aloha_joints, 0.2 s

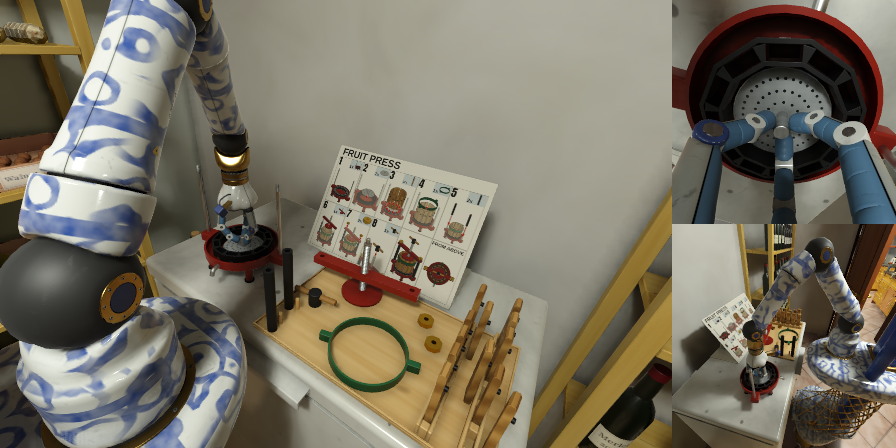R joints -22 34 13 108 -12 41 -46, 433 234 77, -1 -2 -100, 3 100 -2, 14, tips 0 -17 147, 12 7 145, -12 7 146. Torso joints 586. Base. Camera 9 -330 514, 72 48 -50, 58 -81 5
[-0.384, 0.593, 0.230, 1.884, -0.215, 0.714, -0.799, 0.10, 0.000, -0.017, 0.147, 0.012, 0.007, 0.145, -0.012, 0.007, 0.146, 0.586, 0.000, 0.000, 0.000]

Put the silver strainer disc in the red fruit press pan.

[-0.384, 0.593, 0.230, 1.884, -0.214, 0.715, -0.799, 0.22, 0.000, -0.025, 0.146, 0.020, 0.012, 0.146, -0.021, 0.012, 0.146, 0.586, 0.000, 0.000, 0.000]
